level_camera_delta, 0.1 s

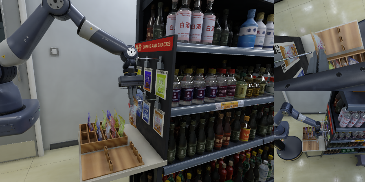R -13 199 647, 11 96 -26, -93 1 -38, 2. Camera 1203, 1 22 98, 100 -3 0

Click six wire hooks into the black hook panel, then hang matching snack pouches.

R500500500500500500498
